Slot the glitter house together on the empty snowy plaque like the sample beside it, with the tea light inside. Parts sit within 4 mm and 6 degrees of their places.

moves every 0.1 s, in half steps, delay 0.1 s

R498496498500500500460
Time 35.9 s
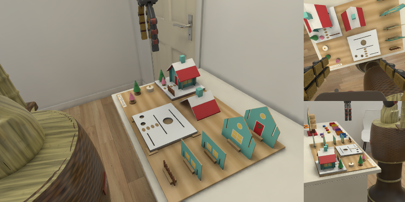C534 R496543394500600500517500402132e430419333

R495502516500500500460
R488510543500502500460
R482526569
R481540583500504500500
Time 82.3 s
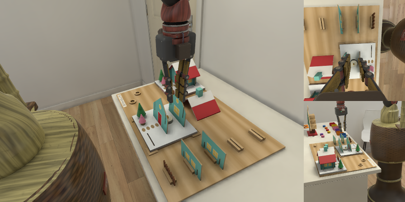C534 R512574361496600499408496461022e449428333

R566544423500500496500
R562550429500500496500
R553556438500500494500
R542556449
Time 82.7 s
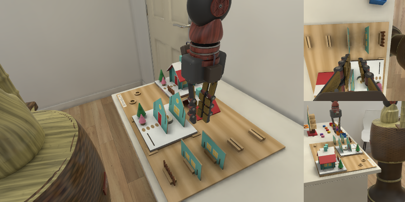C534 R526583345498600500408498461022e462434328

R531554462
R520550474
R509544485
R505532492
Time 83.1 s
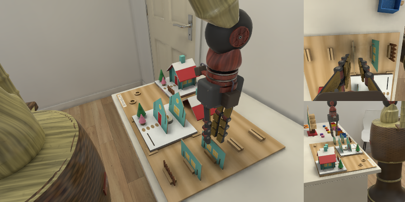C534 R533595337499600500408499461022e472441326

R500518496
R498508498500500498500
hold
hold
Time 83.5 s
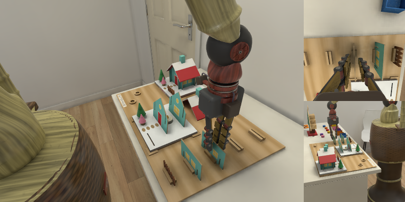C534 R534600337500600500408500461022e475444327

hold
R498498498500500500478
hold
hold
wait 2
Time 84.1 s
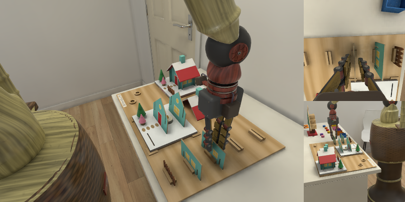C534 R534600337500600500408500461021e475444327

hold
hold
hold
hold
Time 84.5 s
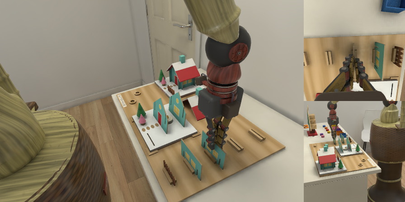C534 R534600337500600500408500461002e475444327

hold
R498492498
R498468500
R496440504500494498500
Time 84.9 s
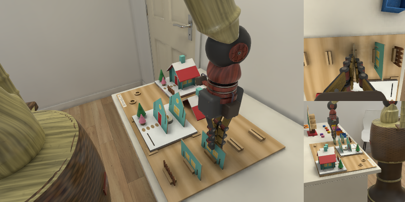C534 R534600337500600500408500461002e475444327

R482418523500478498500
R468414546500458500500
R457418565500444502500
R452428574500436502500
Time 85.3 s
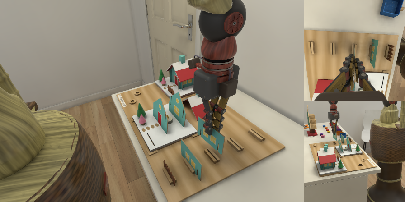C534 R531586341502600500415501448002e464435327

R449436578502432502500
R450444576502430502500
R450450576502432502500
R448454578502432502500
